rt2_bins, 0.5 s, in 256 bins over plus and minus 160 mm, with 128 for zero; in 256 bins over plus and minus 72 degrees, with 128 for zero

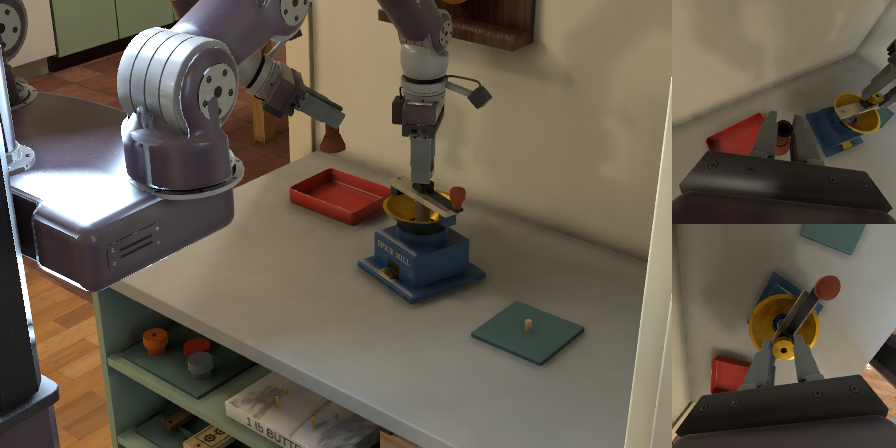R 584 -145 183, 0 0 -100, -90 -44 0, 29. L 632 73 206, 61 -57 -54, -68 -73 0, 22. Base. Camera -704 -1054 896, 68 57 -46, 64 -77 -2

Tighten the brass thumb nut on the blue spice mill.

0 127 127 128 129 127 28 254 128 128 128 128 128 128 252 128 128 128
